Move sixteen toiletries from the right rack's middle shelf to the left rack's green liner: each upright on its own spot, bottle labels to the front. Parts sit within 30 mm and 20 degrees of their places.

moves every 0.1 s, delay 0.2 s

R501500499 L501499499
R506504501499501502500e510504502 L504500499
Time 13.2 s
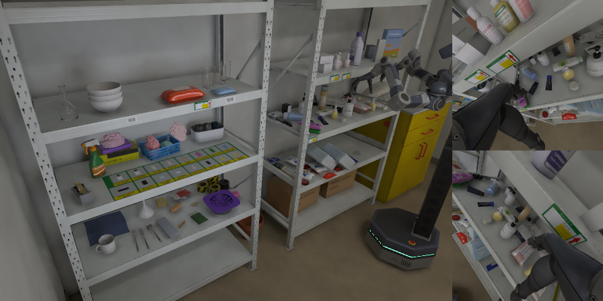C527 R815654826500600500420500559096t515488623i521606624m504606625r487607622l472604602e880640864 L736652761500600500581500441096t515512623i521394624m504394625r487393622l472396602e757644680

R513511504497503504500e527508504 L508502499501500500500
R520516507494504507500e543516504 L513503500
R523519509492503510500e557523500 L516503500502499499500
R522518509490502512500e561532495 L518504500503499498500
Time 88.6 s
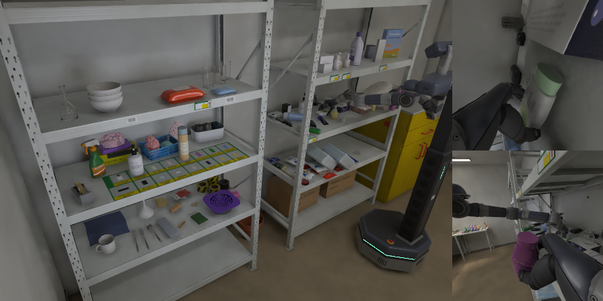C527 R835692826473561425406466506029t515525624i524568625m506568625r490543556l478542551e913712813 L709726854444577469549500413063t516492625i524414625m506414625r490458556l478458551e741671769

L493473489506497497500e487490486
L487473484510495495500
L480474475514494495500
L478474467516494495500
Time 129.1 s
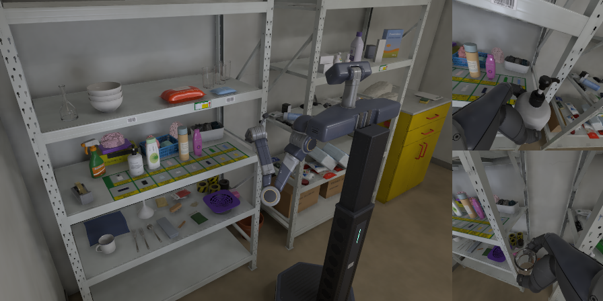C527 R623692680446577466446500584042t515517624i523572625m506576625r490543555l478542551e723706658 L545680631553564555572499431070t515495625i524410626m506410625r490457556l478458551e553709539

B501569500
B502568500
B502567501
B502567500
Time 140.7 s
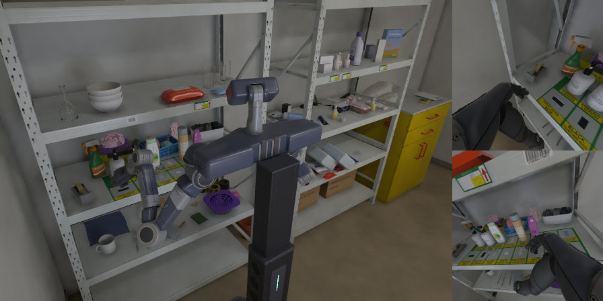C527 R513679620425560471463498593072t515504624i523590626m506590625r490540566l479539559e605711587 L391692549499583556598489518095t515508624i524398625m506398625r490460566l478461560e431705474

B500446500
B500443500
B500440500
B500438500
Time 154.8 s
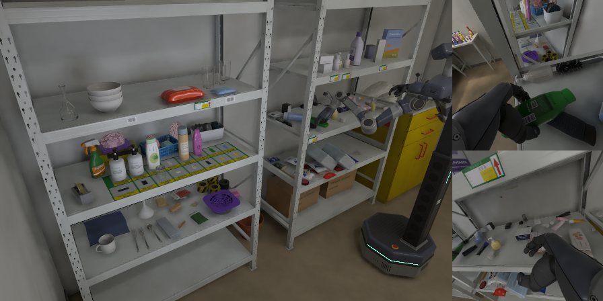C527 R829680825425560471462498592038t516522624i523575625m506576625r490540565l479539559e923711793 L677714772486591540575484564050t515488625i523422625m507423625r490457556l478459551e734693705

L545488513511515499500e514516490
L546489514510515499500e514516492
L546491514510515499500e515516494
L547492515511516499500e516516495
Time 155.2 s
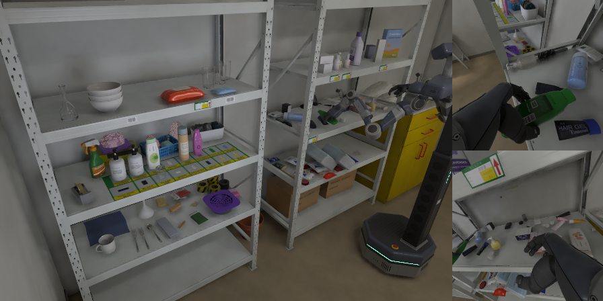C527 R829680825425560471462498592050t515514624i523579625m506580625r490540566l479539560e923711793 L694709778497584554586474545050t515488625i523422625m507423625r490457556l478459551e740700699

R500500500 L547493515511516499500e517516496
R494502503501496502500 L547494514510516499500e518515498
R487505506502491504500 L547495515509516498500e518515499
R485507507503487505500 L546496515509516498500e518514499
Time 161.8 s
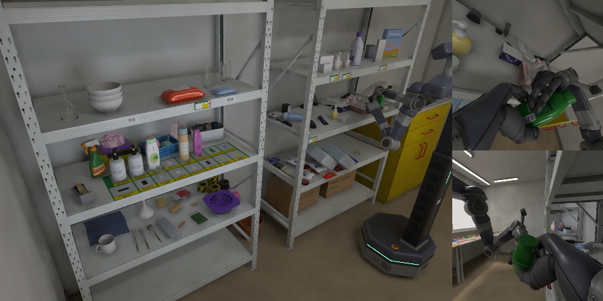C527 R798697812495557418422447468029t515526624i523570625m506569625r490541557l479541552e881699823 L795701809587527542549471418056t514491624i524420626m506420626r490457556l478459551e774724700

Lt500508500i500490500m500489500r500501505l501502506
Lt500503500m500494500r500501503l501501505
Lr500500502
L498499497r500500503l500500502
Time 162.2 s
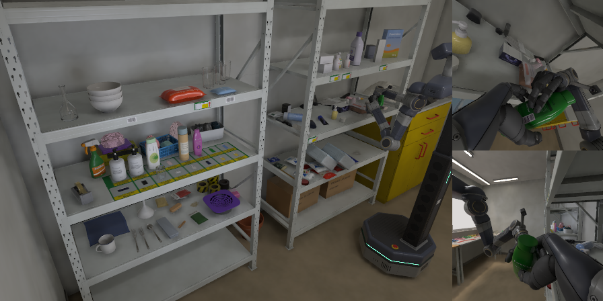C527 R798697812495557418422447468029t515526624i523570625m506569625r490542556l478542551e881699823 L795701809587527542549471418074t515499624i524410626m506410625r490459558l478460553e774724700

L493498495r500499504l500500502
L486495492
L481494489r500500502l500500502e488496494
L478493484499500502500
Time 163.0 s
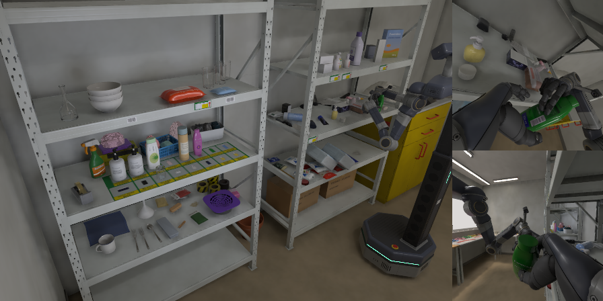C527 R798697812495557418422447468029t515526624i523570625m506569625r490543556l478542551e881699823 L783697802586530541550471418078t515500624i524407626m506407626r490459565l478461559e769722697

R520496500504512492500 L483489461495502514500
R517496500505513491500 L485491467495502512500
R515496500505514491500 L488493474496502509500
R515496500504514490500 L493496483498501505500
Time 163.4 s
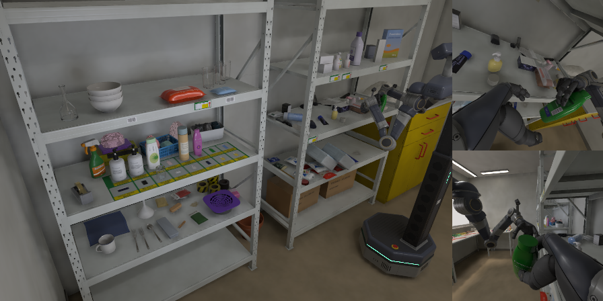C527 R804696813489561421414455477029t515526624i523570625m506569625r490543556l478542551e891703820 L773694785579549538554477419078t515500624i524407626m506407626r490460566l479461560e763717689

R518496501504514491500e526500493 L498498493
R526496502504515493500 L500499498
R537495504502516495500
R542495504499517497500
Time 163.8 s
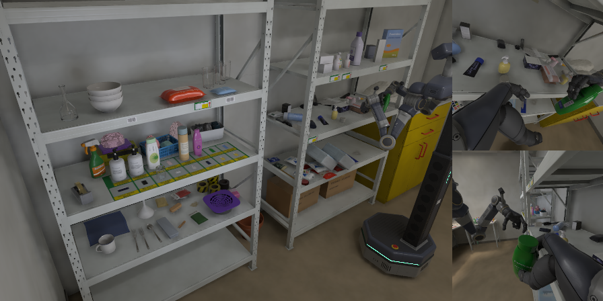C527 R810695813482568429405469494029t515526624i523570625m506569625r490543556l478542551e902704817 L769692778574557535555478419078t515500624i524407626m506407626r490460566l479461560e760714686

R539495503497516498500
R532496502497513498500e520509474
R527496501499510498500
R519497500500506498500
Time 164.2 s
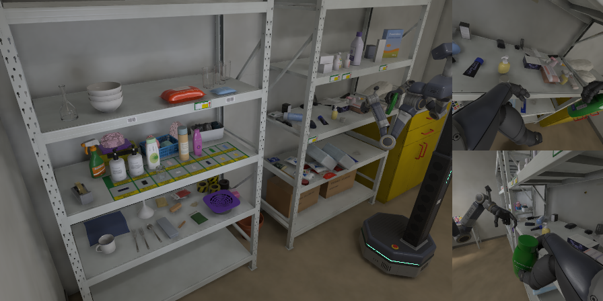C527 R825693815470569434405474516029t515526624i523570625m506569625r490543556l478542551e915710804 L769692778574557535554478419078t515500624i524407626m506407626r490460566l479461560e760714686

hold
hold
hold
R501499499
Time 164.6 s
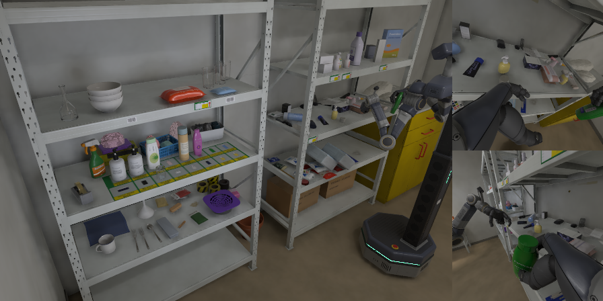C527 R834692816463569438407477530029t515526624i523570625m506569625r490543556l478542551e919711797 L769692778574557535554478419078t515500624i524407626m506407626r490460566l479461560e760714686

hold
hold
L500500499
L500500499
hold
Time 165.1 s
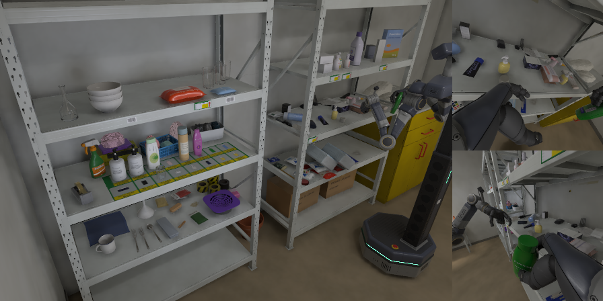C527 R834692816463569438407477529029t515526624i523570625m506569625r490543556l478542551e919711798 L769692778574557535554478419078t515500624i524407626m506407626r490460566l479461560e760714686

hold
B503496500
B510486499
B518473499
B523465498
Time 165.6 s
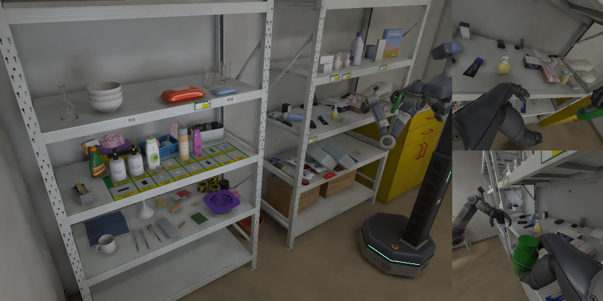C527 R835692817464569438407477529029t515526624i523570625m506569625r490543556l478542551e919711798 L769692778575557535554479419078t515500624i524407626m506407626r490460566l479461560e760714686

B524465498
B519472498
B510485499
R496496488501500499500
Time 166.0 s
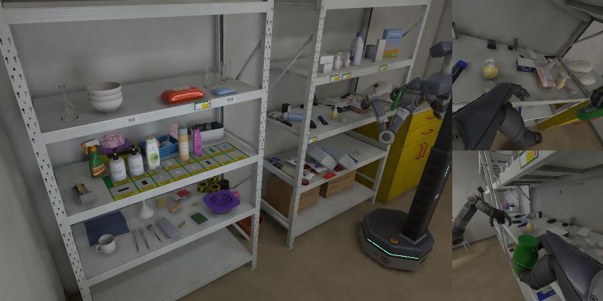C527 R843693836463569437407477530029t515526624i523570625m506570625r490543556l478542551e926711813 L777692797575557534554478419078t515500624i524407626m506407626r490460566l479461560e766714702

hold
hold
hold
hold
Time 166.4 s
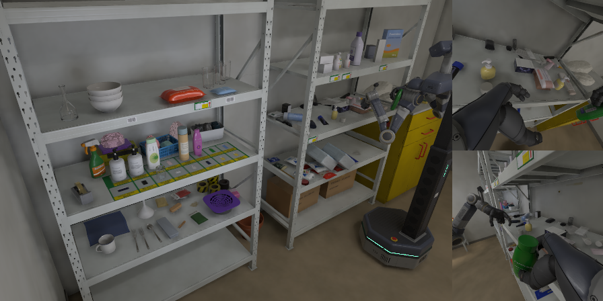C527 R843692834464570438407478530029t515526624i523570625m506570625r490543556l478542551e928711817 L777692796575557535554479419078t515500624i524407626m506407626r490460566l479461560e769715706

hold
R503499501
hold
hold
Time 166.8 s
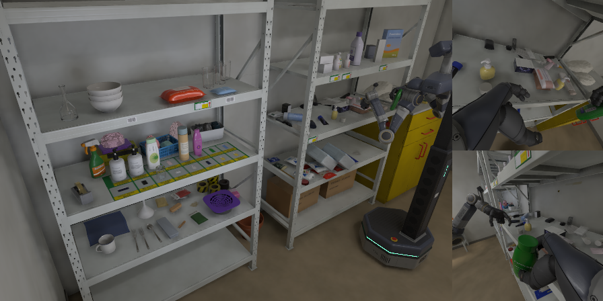C527 R844693837463569438407478530029t515526624i523570625m506570625r490543556l478542551e928711817 L778692799575557534554478419078t515500624i524407626m506407626r490460566l479461560e768714706

L497502508500500501500t500502500i500498500m500498500
L495505523499501504500t500510499i500489499m500490499
L494508534498501507500t500511499m500489500
L493509542498501509500
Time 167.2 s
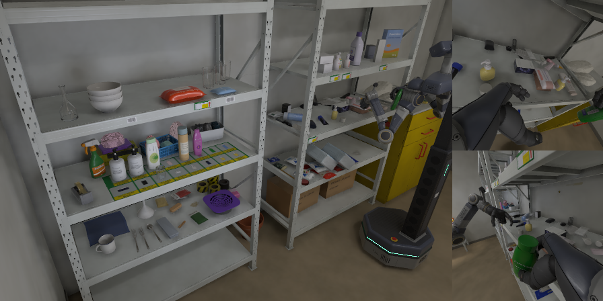C527 R844692835463569438407478530029t515526624i523570625m506570625r490543556l478542551e928711817 L777693801574558534554479418081t515501624i524405626m506405626r490460566l479461560e767714707

L492510545499502513500m500497500e470481529
L491511546499502516500e472478532
L490511547499502516500e476478536
L488512547498501516500e480478539
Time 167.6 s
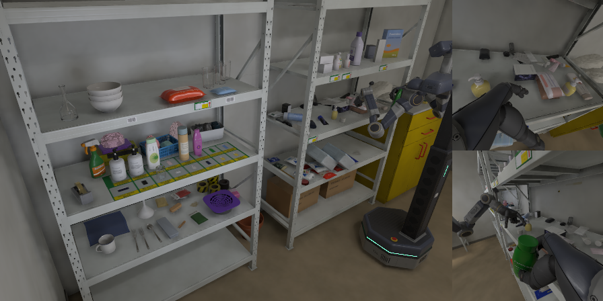C527 R843692836463569438407478530029t515526624i523570625m506570625r490543556l478542551e928711817 L773698820564571530554485417096t515511623i524396625m506395625r490460566l479461560e754707718

L486513547496501516500e484476541
L486512547495500515500e488474544
L486509548494500515500e492472547
L485506548494500515500e497470550
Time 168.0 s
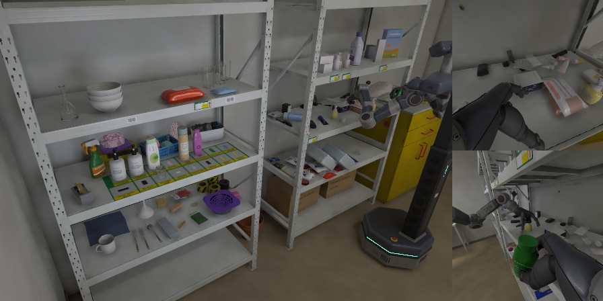C527 R843692836463569438407478530029t515526624i523570625m506570625r490543556l478542551e928711817 L766704841547585524554494416096t515511623i524396625m506395625r490460566l479461560e745696735

L486502549494500514500e503468551
L487498548494500514500e509467551
L489495541495500513500e512470543
L490495532496500511500
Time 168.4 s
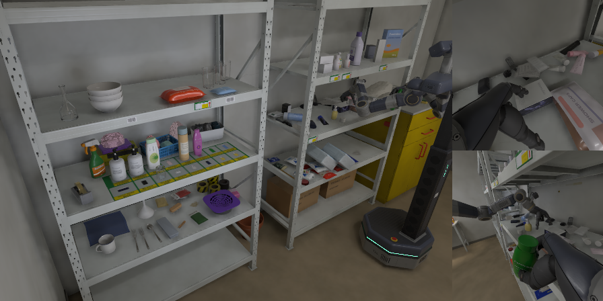C527 R843692836463569438407478530029t515526624i523570625m506570625r490543556l478542551e928711817 L760706864528595514554497416096t515511623i524396625m506395625r490460566l479461560e744683757

L489496525498500507500
L489498519
L492499510
hold
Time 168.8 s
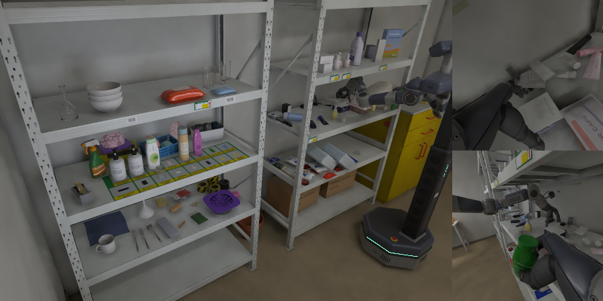C527 R844692836463569438407478530029t515526624i523570625m506570625r490543556l478542551e928711817 L755705878515598509554499416096t515511623i524396625m506395625r490460566l479461560e750672773

hold
hold
L504510500
L507520503
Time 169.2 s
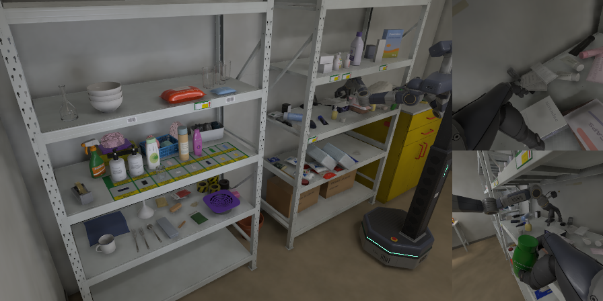C527 R844692836463569438407478530029t515526624i523570625m506570625r490543556l478542551e928711817 L753705880515598509554500416096t515511623i524396625m506395625r490460566l479461560e751671775

L507524504500501501500
L505524503
L504522501
L503518499e503505501
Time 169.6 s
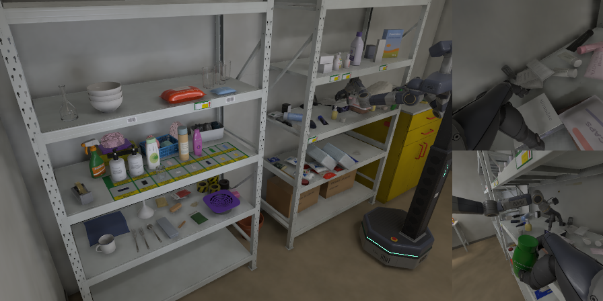C527 R844692836463569438407478530029t515526624i523570625m506570625r490543556l478542551e928711817 L756714882514599509553500415096t515511623i524396625m506395625r490460566l479461560e753674776

L502513499
L501508499
L501505499
R500499499
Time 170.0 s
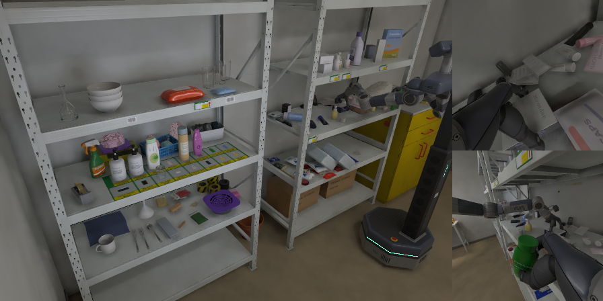C527 R844692836463569438407478530029t515526624i523570625m506570625r490543556l478542551e928711817 L757721882514599509553500416096t515511623i524396625m506395625r490460566l479461560e755677776

hold
Lt500493501i499505501m500504500
Lt500492501i499506500m500511500
Lt500493501i500505500m500505500
Lt500495500i500504500m500505500
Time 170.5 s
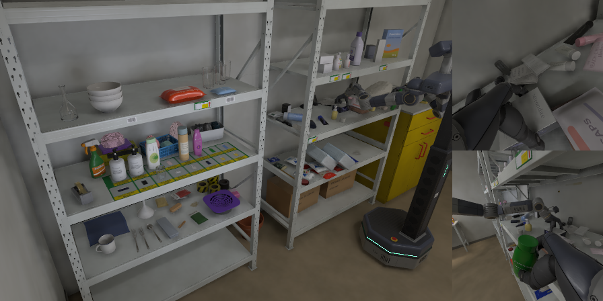C527 R844692836463569438407478530029t515526624i523570625m506570625r490543556l478542551e928711817 L757722882514599509553500415096t515510624i524397625m506396625r490460566l479461560e755678776

Lt500498500i500501500m500501500
Lt500494501i500503501m500504500r500500499l500500499
Lt500498500i500501500m500501500l500501500
Lt500494500i500503500m500503500l500500499
Lt500489501i500505501m500505500r500500497l500500498
Lt500487501i500506501m500506500l501500497
Lt500487501i500507501m500506500r500500497l501499497
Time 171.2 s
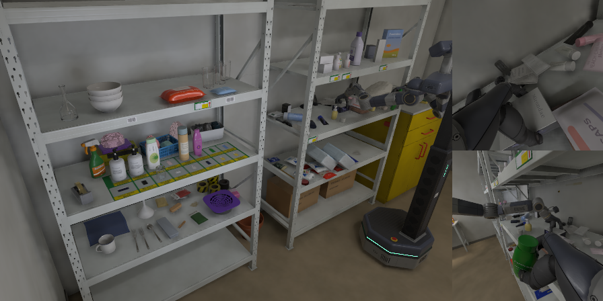C527 R844692836463569438407478530029t515526624i523570625m506570625r490543556l478542551e928711817 L757722882514599509553500415082t515501624i524404625m506404625r490460565l479461559e755678776

Lr500500497
Lm500505500r500500497l500500498
Lt501491500m500504500r500500497l500500498
Lt500493500i500505500m500503500r500500497l500500498
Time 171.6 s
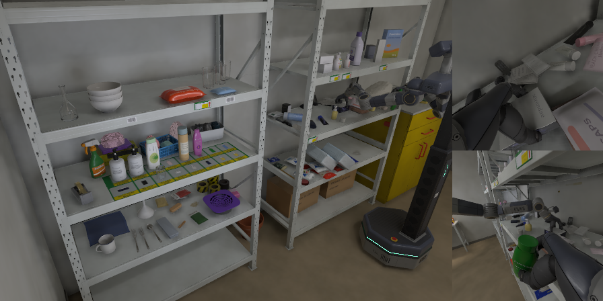C527 R844692836463569438407478530029t515526624i523570625m506570625r490543556l478542551e928711817 L757722882514599509553500416076t515497625i524406626m506407625r490460561l479460555e755678776

Lt500495500i500504500m500502500l500499498
Lt500496500r499499499
L501498498i500503500r499498500l500499500
L501497498500500499500r500498501l500500501
hold
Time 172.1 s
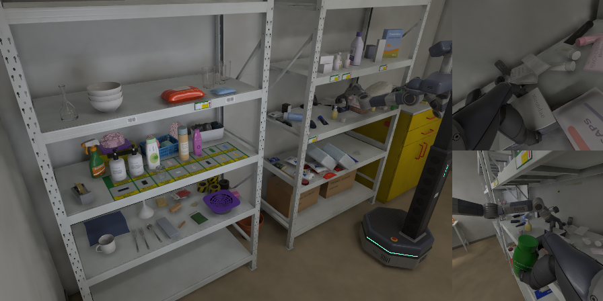C527 R844692836463569438407478530029t515526624i523570625m506570625r490543556l478542551e928711817 L757722882514599509553500416076t515498624i524406625m506408625r490460558l479460553e755678776

Lr500500501l501500501
hold
Lr500501501l500500501
Lr500500501
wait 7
L500497498
L500492498
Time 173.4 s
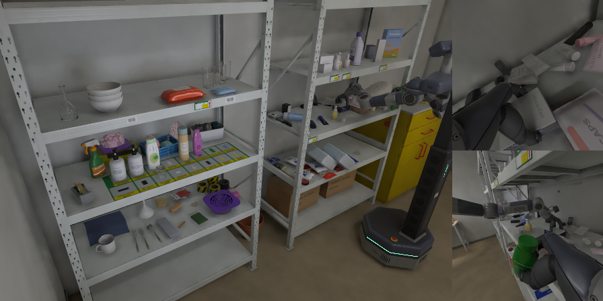C527 R844692836463569438407478530029t515526624i523570625m506570625r490543556l478542551e928711817 L757722882515598509553500416076t515498624i524406625m506408625r490458560l478460555e755678776

L500486497
L499481491501500500500
L496478484
L492480473501499500500
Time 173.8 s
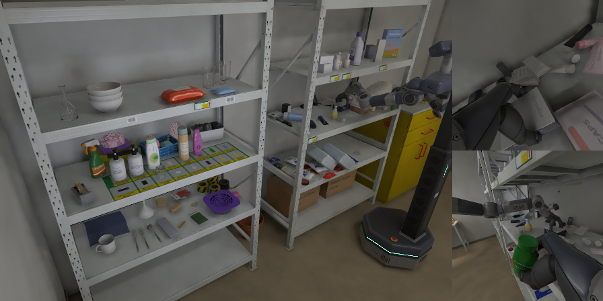C527 R844692836463569438407478530029t515526624i523570625m506570625r490543556l478542551e928711817 L757718882515598509553500415076t515498624i524406625m506407626r490458560l478460555e754677776

L491483463502499501500e479504470
L492487455502499501500e479508462
Rt503524492i499487497 L495489450502499500500e482511459
L500490448502499500500e486513458
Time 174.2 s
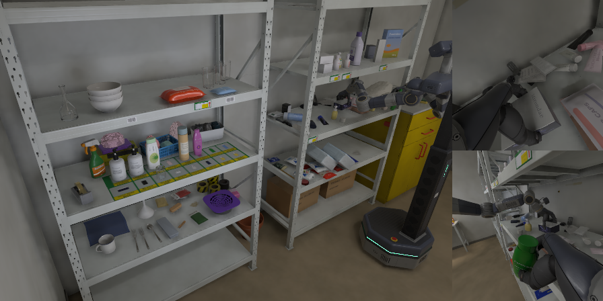C527 R844692836463569438407478530029t515526624i523570625m506570625r490543556l478542551e928711817 L754711872514598512554502416076t515498624i524406625m506407626r490458560l478460555e747678767

L506492447e490512460
L511492448e493510463
L514493449e496509465
L516494449e499510466
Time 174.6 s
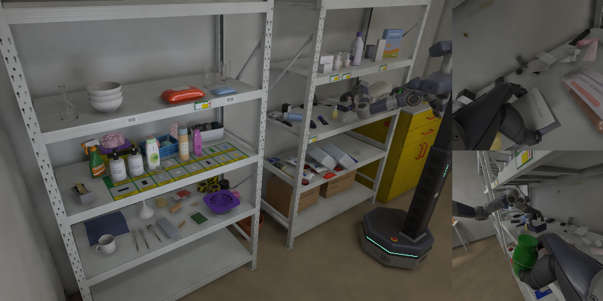C527 R843692836463569438407478530029t515526624i523570625m506570625r490543556l478542551e928711817 L754706847513598515556506417076t515498624i524406625m506407626r490458560l478460555e740683747

L516493449498500499500e500508467
L515493449497501499500e501505468
L513493449e502504466
L507491449497501499500e503503463
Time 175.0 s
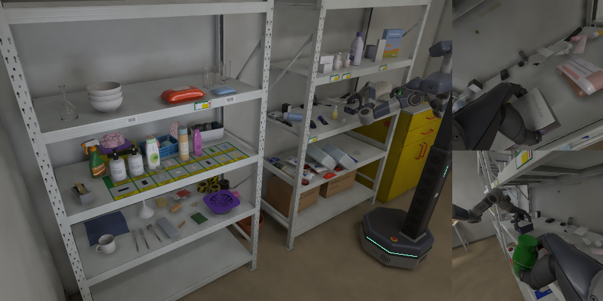C527 R844692836463569438407478530029t515526624i523570625m506570625r490543556l478542551e928711817 L761703825513598515556505417076t515498624i524406625m506407626r490458560l478460555e739688731

L498489449497501499500e506501460
L489487451497501499500e508500456
L482485453498501499500
L480485457
